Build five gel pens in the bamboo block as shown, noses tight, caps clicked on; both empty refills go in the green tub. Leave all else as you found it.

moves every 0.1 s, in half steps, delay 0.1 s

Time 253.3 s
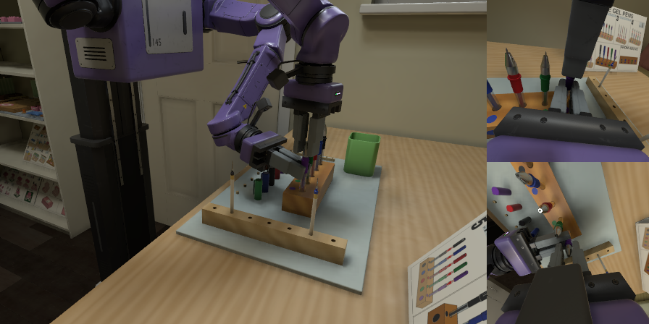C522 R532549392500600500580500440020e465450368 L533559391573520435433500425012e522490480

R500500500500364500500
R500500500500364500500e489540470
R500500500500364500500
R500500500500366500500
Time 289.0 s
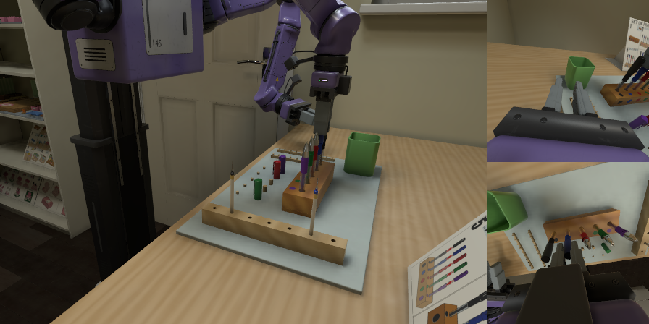C522 R545547418500600500456500410015e478446398 L563555472573520434433500426024e536463526

R498518499
hold
hold
R500508500
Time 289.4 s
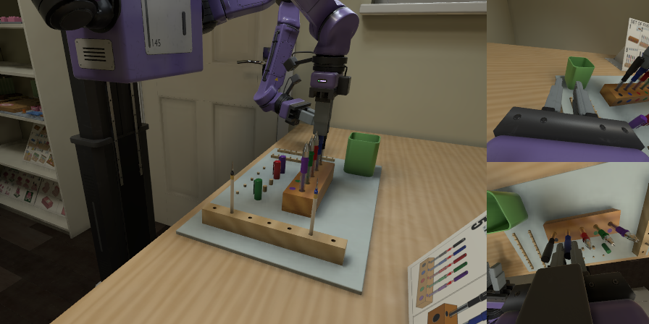C522 R545547418500600500456500410015e479446398 L562555472573520434433500426024e536463525

R498502499500500500510
R500500500
hold
hold
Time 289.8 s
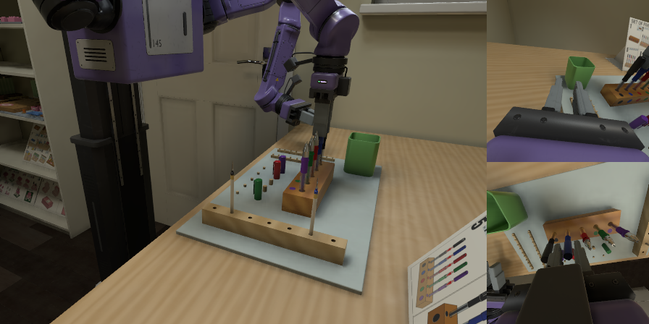C522 R545547418500600500456500410025e478446398 L563555472573521434433500426024e536463526

R496498502
R483494507
R465492514
R441494527e476462503
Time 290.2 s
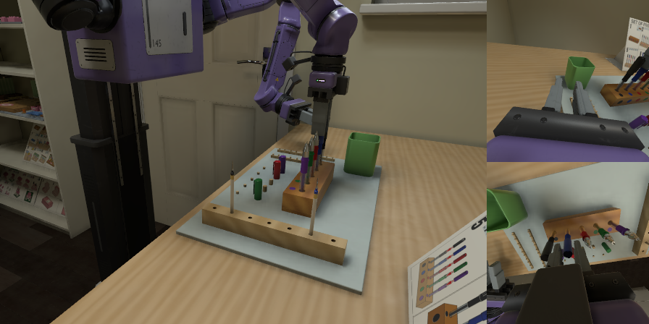C522 R544547419500600500456500410025e478445398 L563555472573521434433500426024e536463526

R420504536e473458507
R408528543
R413552539
R436578528
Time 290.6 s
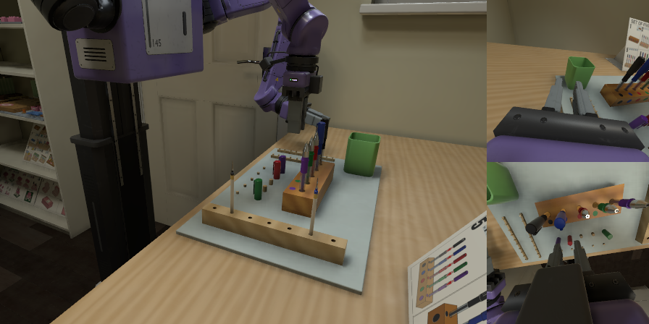C522 R530549425501600500456500410025e473438400 L562555472573520434433500426024e536463525

R463590518
R483580507
R496558502
R500530500
